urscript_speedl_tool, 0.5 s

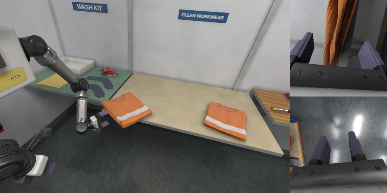R -327 497 258, 1 93 37, 100 -1 -2, 40. L -254 733 762, 78 0 62, 0 100 0, 94. Base. Camera 1555, 3 57 82, 100 -5 0

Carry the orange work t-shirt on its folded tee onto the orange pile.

speedl(in_tool([0.000, 0.000, 0.000, 0.00, 0.00, 0.00]), a=5) # right
rq_move(148) # right
speedl(in_tool([-0.005, 0.007, 0.085, 0.00, 0.00, 0.00]), a=5) # left
rq_move(0) # left
set_base([0.000, 0.000, 0.000])
